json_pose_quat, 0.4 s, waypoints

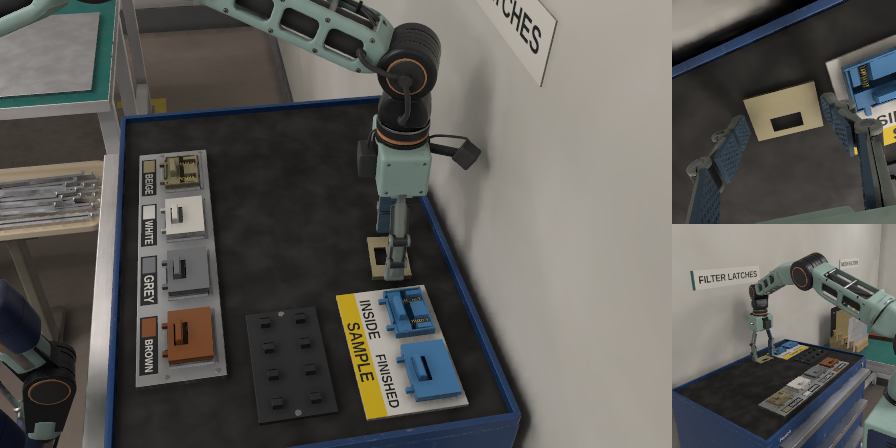R 676 -145 30, 0 0 -100, -12 -99 0, 82. Camera 454 -837 716, 15 73 -67, 98 -18 2
{"arm": {"position": [0.676, -0.145, 0.030], "rotation": [0.002, -0.998, 0.059, 0.002], "gripper": 0.082}}

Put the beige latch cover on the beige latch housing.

{"arm": {"position": [0.676, -0.145, 0.021]}}
